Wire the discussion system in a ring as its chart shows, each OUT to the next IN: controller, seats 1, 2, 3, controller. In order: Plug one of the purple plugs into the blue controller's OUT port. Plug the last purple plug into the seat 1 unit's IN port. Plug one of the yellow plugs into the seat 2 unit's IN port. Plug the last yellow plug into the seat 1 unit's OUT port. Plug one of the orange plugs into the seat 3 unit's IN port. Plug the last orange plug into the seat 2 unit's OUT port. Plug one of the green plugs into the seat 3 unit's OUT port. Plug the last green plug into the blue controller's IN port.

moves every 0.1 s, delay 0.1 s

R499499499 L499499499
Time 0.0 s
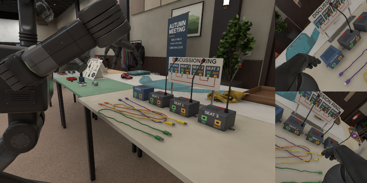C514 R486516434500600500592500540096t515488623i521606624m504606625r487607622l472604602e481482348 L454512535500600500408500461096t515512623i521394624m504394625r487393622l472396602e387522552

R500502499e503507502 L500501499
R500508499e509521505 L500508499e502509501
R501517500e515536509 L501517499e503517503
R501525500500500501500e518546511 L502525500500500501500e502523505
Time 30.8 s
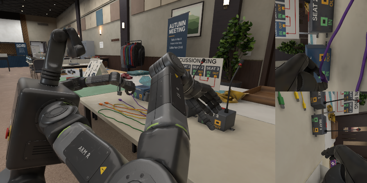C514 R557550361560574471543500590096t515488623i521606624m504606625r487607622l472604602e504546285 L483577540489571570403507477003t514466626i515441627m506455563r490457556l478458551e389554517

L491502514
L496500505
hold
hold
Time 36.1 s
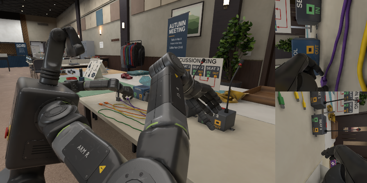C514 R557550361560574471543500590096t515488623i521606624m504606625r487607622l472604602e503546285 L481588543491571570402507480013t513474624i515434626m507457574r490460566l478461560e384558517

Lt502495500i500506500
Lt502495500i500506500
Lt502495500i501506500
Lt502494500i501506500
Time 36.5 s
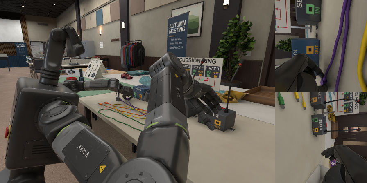C514 R557550361560574471543500590096t515488623i521606624m504606625r487607622l472604602e503546285 L481588543491571570402507480006t513470625i516441626m507457574r490460566l478461560e384558517

Lt502497499i500503499
Lt503490497i502510496m500500498r500500499l500500499
Lt504483494i503517493m500500497r500500497l501500497
L499498500t504479493i504520491m500500497
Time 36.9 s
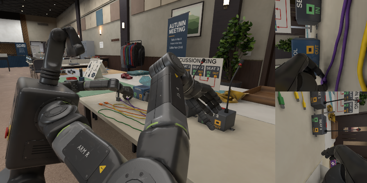C514 R557550361560574471543500590096t515488623i521606624m504606625r487607622l472604602e503546285 L481588543491571570402507480003t513468624i516443626m507457573r490460565l478461559e384558517

L499491500m500500497r500500497l501499497
L499483499i502521491m500500497r500500497l501499497
L499476499m500500497
L499472499t506487496i495514494m500500497r500500497l500500498e502487501
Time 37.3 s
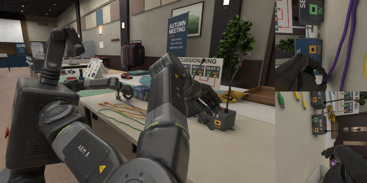C514 R557550361560574471543500590096t515488623i521606624m504606625r487607622l472604602e503546285 L481583543491571570402507480000t510465623i526447625m507457569r490460561l479460555e384556517

L499479500t509493499i492508497m500500497r500499497l500500498
L499490500m500500497l500500498
Lt509491498i498509497m500500497r500499497l500499498
Li500509497m500500497r500499498
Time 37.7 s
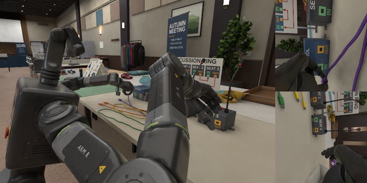C514 R557550361561574471543500590096t515488623i521606624m504606625r487607622l472604602e503546285 L481578543491571570402507480004t517469625i517444626m507457566r490459558l479460553e385554517

hold
Lt501489497i501508497m500499498r500499499l500499499
hold
L499499499500501500500t499489497i501509497m500499499r500499499
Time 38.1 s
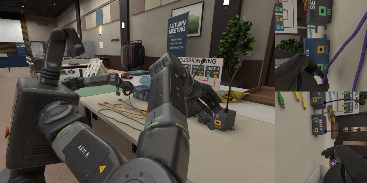C514 R557550361560574471543500590096t515488623i521606624m504606625r487607622l472604602e503546285 L481578543491571570402507480004t518469625i516443626m507456563r490458557l478459551e385554517

L500499498501505500500
L501498496501510501500
L501498494501515501500
L501498493501518502500
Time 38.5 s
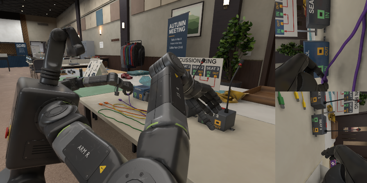C514 R557550361560574471543500590096t515488623i521606624m504606625r487607622l472604602e503546285 L482578542496570571401506488005t516468625i516443626m507455563r490458556l478458551e383554517

L502498492502520502500
L502498493502521502500
L502498492501521502500t500490497r499499500
L502499493501521502500t500488497i502512496
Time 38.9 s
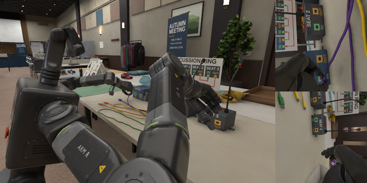C514 R557550361560574471543500590096t515488623i521606624m504606625r487607622l472604602e503546285 L483578539512568572401503514004t516468625i516443626m507455563r490458556l478458551e378553517

L503498493501521502500t500486496i502514495
L502498493501520502500t501484495i503516494
L502498493501520502500t501482494i503518493
L502498493501520502500t502481493i503520491
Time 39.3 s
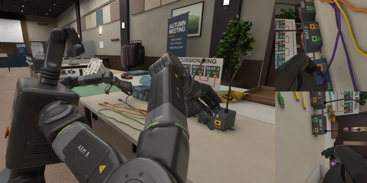C514 R557550361560574471543500590096t515488623i521606624m504606625r487607622l472604602e503546285 L485577536529568568408500539004t514468624i516443626m507455563r490457556l478458551e373552517

L503498494501521502500t502483494i503518492e497495500
L503498493501521502500t503485495i503516494
L503498494502521502500t503482494i503517493
L503498493502521501500t503484495i503515494
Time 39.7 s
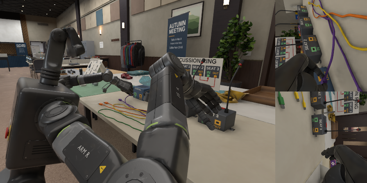C514 R557550361560574471543500590096t515488623i521606624m504606625r487607622l472604602e504546285 L487577534544568559422497562004t513468624i516444625m507455563r490457556l478458551e372551517

L503498493501521502500t502490498i502509497m500499500r500500499
L505499495501520502500t502489497i502510496
L512501501501518502500t502490498i501509497
L518505506501515501500t502490497
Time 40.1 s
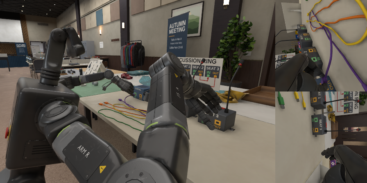C514 R557550361561574471543500590096t515488623i521606624m504606625r487607622l472604602e504546285 L490577531557568547441494580005t514468624i517443626m507455563r490457556l478458551e374552517

L520507510501509501500
L517506511501504500500
L509503507
L503500503
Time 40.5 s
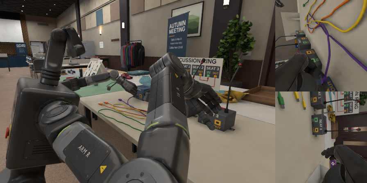C514 R557550361560574471543500590096t515488623i521606624m504606625r487607622l472604602e504546285 L497579535561568541450493586005t514468624i516443626m507454563r490457556l478458551e384555517

hold
hold
hold
L499500500497499498500e498499500
L500500501495497496500
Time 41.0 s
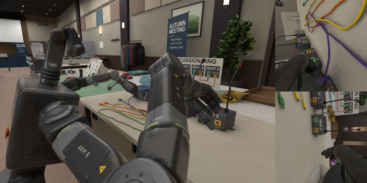C514 R557550361561574471543500590096t515488623i521606624m504606625r487607622l472604602e503546285 L497580535561568541450493586005t514468624i516443626m507454563r490457556l478458551e385555517

L500500502493496495500
L500500501493496494500
L500500501493496494500t500491498i501511497
L500501501494496495500
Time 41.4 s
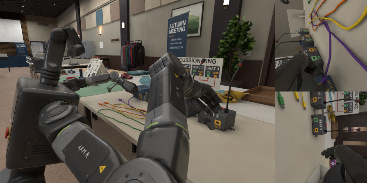C514 R557550361561574471543500590096t515488623i521606624m504606625r487607622l472604602e503546285 L498580536563567538446502584005t514468624i516443626m507454563r490457556l478458551e383556517

hold
hold
hold
hold
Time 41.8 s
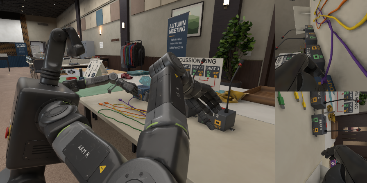C514 R557550361560574471543500590096t515488623i521606624m504606625r487607622l472604602e503546285 L498580536565567537444509582005t513468625i516443626m507454563r490457556l478458551e382558517

hold
L499499499
hold
hold
L499499499
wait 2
L499499500498499500500
L500498500497499501500
L501499500
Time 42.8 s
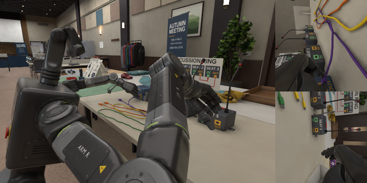C514 R557550361561574471543500590096t515488623i521606624m504606625r487607622l472604602e503546285 L498581536564567537443510582005t513468625i516443626m507454563r490457556l478458551e382558517

L503499500499499501500
L504500502
L504499503
L504499503
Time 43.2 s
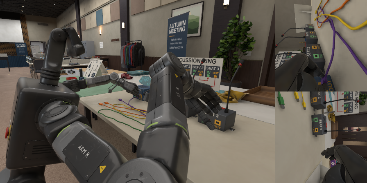C514 R557550361561574471543500590096t515488623i521606624m504606625r487607622l472604602e503546285 L499581536563569536442511581005t513468625i516443626m507454563r490457556l478458551e384558517

L504499503t501488496i502512495
Lt501486495i502514494
Lt502484495i503516494
L501499501t501482494i503517493
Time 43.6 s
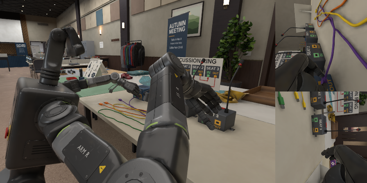C514 R557550361561574471543500590096t515488623i521606624m504606625r487607622l472604602e504546285 L500581537563569536442511581004t514468624i516444626m507454563r490457556l478458551e385558517

Lt502480494i504519492
Lt502479493i504520491
Lt503470488i504529485m500501501r500500501
L501500501t503464483i501534480m500501500
L502498503t505463483i508534480
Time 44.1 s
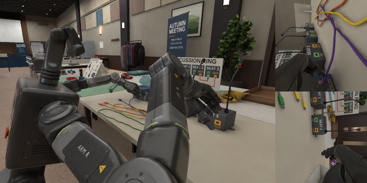C514 R557550361561574471543500590096t515488623i521606624m504606625r487607622l472604602e504546285 L500581537563569536442511581003t513468624i516444625m507455563r490457556l478458551e386558517

L504498505t505463482r500499499
L505499505
L506499506
L507499506
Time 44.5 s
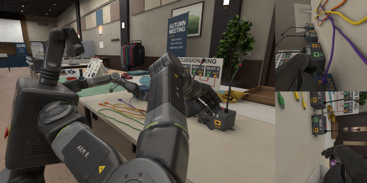C514 R557550361561574471543500590096t515488623i521606624m504606625r487607622l472604602e504546285 L501580538563569536442511581003t514467624i516444625m507455563r490457556l478458551e387558517

L507499506
L507499506500500499500
hold
L505499505
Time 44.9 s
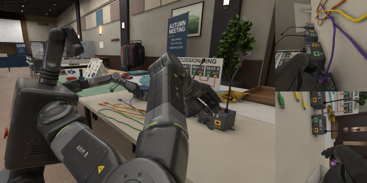C514 R557549361561574471543500590096t515488623i521606624m504606625r487607622l472604602e504546285 L502580538563570535442511581002t515467624i516444625m507455563r490457556l478458551e389558517

L502500502
L501500501
hold
Lt505464482i507535479
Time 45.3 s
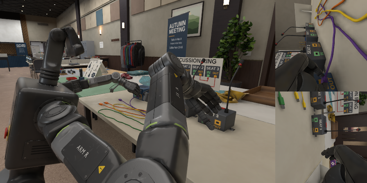C514 R557550361561574471543500590096t515488623i521606624m504606625r487607622l472604602e504546285 L502581538563569535442511581003t514467624i516444625m507455563r490457556l478458551e388558517

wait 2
L500499499
L497499497
hold
Lt505472489i505527486
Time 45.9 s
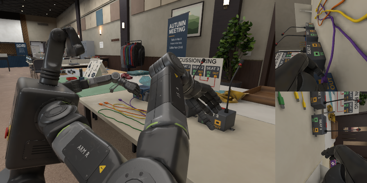C514 R557550361560574471543500590096t515488623i521606624m504606625r487607622l472604602e504546285 L501581538563569536442511581003t514467624i517444625m507455563r490457556l478458551e387558517

Lt502490497i501510496
Lt501500500i500499500
Lt501501500
Lt501501500i501498500
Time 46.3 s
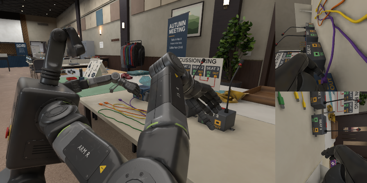C514 R557550361560574471543500590096t515488623i521606624m504606625r487607622l472604602e503546285 L501581538563569536442511581005t513468624i516443626m507455563r490457556l478458551e387558517

L498499499t501501500i500498500
Lt501504500i499493500m500500502r500501501l500501501
Lt502510500i499488500m500503504r500501502
Lt501508500m500501507r500502506l501502505
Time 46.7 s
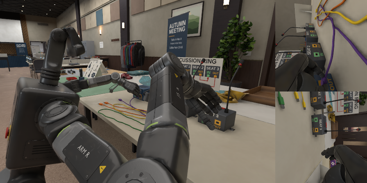C514 R557550361561574471543500590096t515488623i521606624m504606625r487607622l472604602e503546285 L501581538563569536442511581011t514472624i516438626m507456564r490457556l478459551e386558517

Lt500503500i499494500m500500504r500501504l501501504
Lt500499500m499499506r500502507
Lm499500505l501501503
L499497499m500500502r500501504
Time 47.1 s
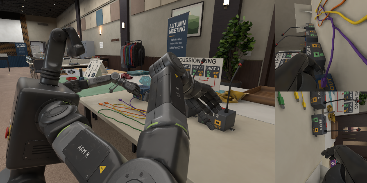C514 R557550361560574471543500590096t515488623i521606624m504606625r487607622l472604602e503546285 L501581538563569536442511581020t515478624i515430626m507457569r490459561l479460555e386558517

L496487497500499500500m500500502r500500502l500501503
L491477494499497500500e490486502
L484473489499490501500m500500502
L478477484499484501500l500499501
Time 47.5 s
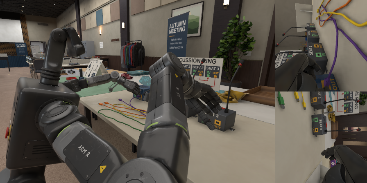C514 R557550361560574471543500590096t515488623i521606624m504606625r487607622l472604602e504546285 L499576536562569537440511579019t515477624i515430626m506457573r490460566l478462559e383554517

L477483483500480501500
L478489487500479501500
L482496493500478501500
L484501498499478500500
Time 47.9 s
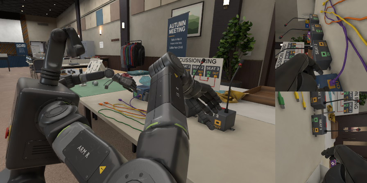C514 R557550361561574471543500590096t515488623i521606624m504606625r487607622l472604602e504546285 L492570532552570549424510565019t515477624i515430626m506457574r490460566l478461559e374549517

L486503501500478500500
L486503502500478501500
L487503502500477501500
L487503502500477500500
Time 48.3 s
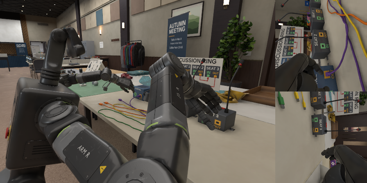C514 R557550361560574471543500590096t515488623i521606624m504606625r487607622l472604602e504546285 L486571532535570562409510541019t515477624i515430626m506457574r490460566l478461560e370548517

L487503502500478500500
L487502503500478500500
L487503503500478501500
L487504502500478501500
